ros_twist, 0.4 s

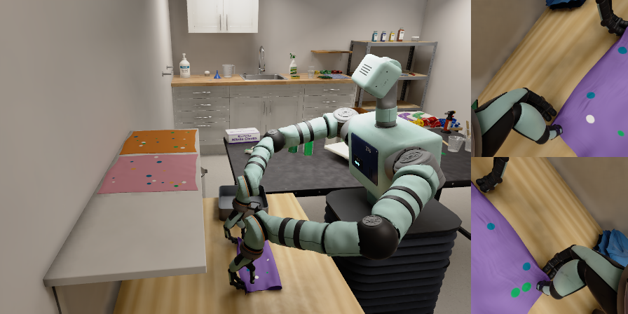R 552 39 808, -34 -4 -94, 94 8 -34, 16, tips 13 26 104, 18 55 105, 3 53 106. L 556 247 808, -34 3 -94, -94 8 34, 17, tips 13 -24 104, 18 -54 106, 3 -55 105. Base. Camera 673 964 1504, -11 -92 -38, -99 11 0

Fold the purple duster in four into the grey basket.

right_twist: {linear: {x: 0.008, y: -0.002, z: 0.001}, angular: {x: 0.00, y: 0.00, z: 0.00}}
right_gripper: {position: 0.027}
right_thumb: {thumb_x: 0.000, thumb_y: 0.000, thumb_z: 0.000}
right_index: {index_x: 0.001, index_y: -0.003, index_z: -0.002}
right_middle: {middle_x: 0.000, middle_y: 0.000, middle_z: 0.000}
left_twist: {linear: {x: 0.010, y: -0.001, z: 0.001}, angular: {x: 0.00, y: 0.00, z: 0.00}}
left_gripper: {position: 0.026}
left_thumb: {thumb_x: 0.000, thumb_y: -0.003, thumb_z: -0.001}
left_index: {index_x: 0.002, index_y: 0.005, index_z: -0.002}
left_middle: {middle_x: -0.001, middle_y: 0.001, middle_z: 0.000}
cmd_vel: {linear: {x: 0.000, y: 0.000}, angular: {z: 0.000}}
